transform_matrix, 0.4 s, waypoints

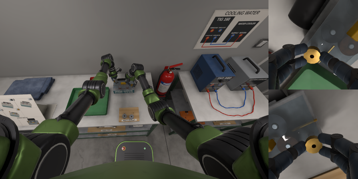R 649 25 960, -2 -10 -99, -26 -96 10, 17, tips 0 -18 144, 12 16 145, -12 15 145. L 695 189 961, 8 5 -100, -83 -54 -9, 17, tips 0 18 144, 12 -17 145, -12 -16 145. Base. Head 0 57. Camera 107 2 1723, 54 0 -84, 0 -100 0
right matrix: 0.964 -0.264 -0.024 0.649 -0.266 -0.959 -0.097 0.025 0.003 0.100 -0.995 0.960; gripper: 0.017; thumb: 0.000 -0.018 0.144; index: 0.012 0.016 0.145; middle: -0.012 0.015 0.145
left matrix: 0.546 -0.834 0.076 0.695 -0.838 -0.544 0.050 0.189 -0.001 -0.091 -0.996 0.961; gripper: 0.017; thumb: 0.000 0.018 0.144; index: 0.012 -0.017 0.145; middle: -0.012 -0.016 0.145
base: 0.000 0.000 0.000
head: 0.001 0.996

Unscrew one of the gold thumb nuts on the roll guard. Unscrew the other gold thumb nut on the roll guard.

right matrix: 0.703 0.709 0.061 0.648 0.711 -0.700 -0.066 0.024 -0.004 0.089 -0.996 0.961; gripper: 0.002; thumb: 0.000 -0.001 0.137; index: 0.012 0.005 0.141; middle: -0.012 0.005 0.141
left matrix: 0.546 -0.834 0.078 0.695 -0.838 -0.544 0.052 0.190 -0.001 -0.093 -0.996 0.962; gripper: 0.002; thumb: 0.000 -0.001 0.137; index: 0.012 -0.004 0.140; middle: -0.012 -0.003 0.141
head: -0.002 0.994
